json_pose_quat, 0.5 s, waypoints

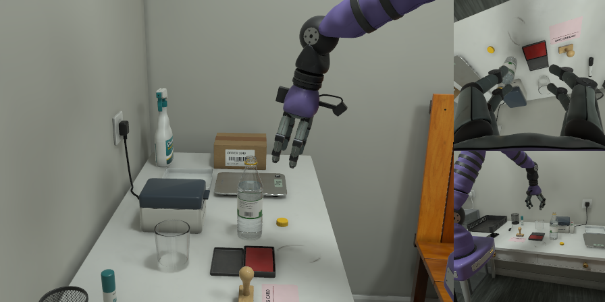R 335 465 268, 5 19 -98, -97 24 0, 66, tips 18 -42 147, 18 40 147, -18 40 147, -18 -40 147. Camera -657 536 614, 94 6 -33, 6 -100 0
{"arm": {"position": [0.335, 0.465, 0.268], "rotation": [0.077, -0.613, 0.784, 0.062], "gripper": 0.066, "thumb": [0.018, -0.042, 0.147], "index": [0.018, 0.040, 0.147], "middle": [-0.018, 0.040, 0.147], "ring": [-0.018, -0.040, 0.147]}}

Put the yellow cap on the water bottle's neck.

{"arm": {"position": [0.459, 0.457, 0.170], "rotation": [0.083, -0.813, 0.563, 0.125], "gripper": 0.068, "thumb": [0.018, -0.043, 0.147], "index": [0.018, 0.042, 0.147], "middle": [-0.018, 0.042, 0.147], "ring": [-0.018, -0.042, 0.147]}}
